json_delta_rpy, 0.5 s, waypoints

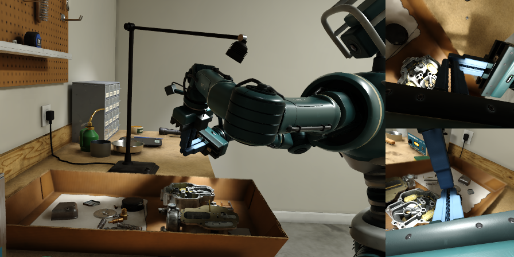R 416 325 155, 6 98 -21, 91 3 42, 3. L 404 339 180, 42 -21 -88, -7 -98 20, 6. Camera -231 1007 368, 67 -73 -16, -73 -68 6

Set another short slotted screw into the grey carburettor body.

{"right": {"position": {"x": 0.3, "y": 0.3, "z": 0.1}, "rotation": {"roll": 0.1, "pitch": 0.6, "yaw": 0.2}, "grip": 0.11}, "left": {"position": {"x": 0.3, "y": 0.9, "z": -0.3}, "rotation": {"roll": -0.2, "pitch": 0.4, "yaw": 0.0}, "grip": 0.04}}
